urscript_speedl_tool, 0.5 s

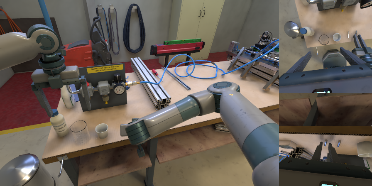R -23 558 492, -7 71 71, -100 -1 -9, 26. L -267 356 403, 0 100 0, 96 0 27, 128. Camera 586, 0 57 82, 100 0 0

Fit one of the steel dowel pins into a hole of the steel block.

speedl(in_tool([0.006, 0.000, 0.006, 0.00, 0.01, -0.01]), a=5) # right
rq_move(209) # right
speedl(in_tool([0.000, 0.000, 0.000, 0.00, 0.00, 0.00]), a=5) # left
rq_move(0) # left
